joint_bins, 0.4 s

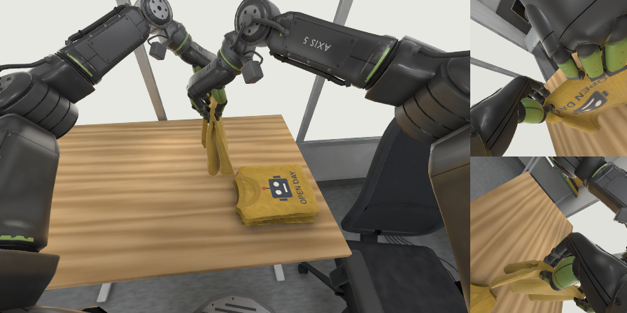R joints 109 6 -88 69 -59 64 139, 484 132 280, 19 3 -98, -19 98 0, 4, tips 14 29 124, 21 48 125, 3 48 126, -13 48 122, -28 49 109. L joints 102 32 -81 60 112 -76 -54, 616 161 279, 22 5 -97, -19 98 1, 0, tips 17 -50 122, 21 -69 124, 3 -62 126, -13 -61 122, -28 -64 109. Torso joints 341. Base. Head 8 45. Camera 104 13 532, 70 10 -71, 14 -99 0

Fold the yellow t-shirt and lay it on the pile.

129 130 127 135 127 125 133 0 128 128 128 128 128 128 128 128 128 128 128 128 128 128 128 128 134 129 138 127 129 132 0 128 128 128 128 128 128 128 128 128 128 128 128 128 128 128 128 128 128 128 128 128
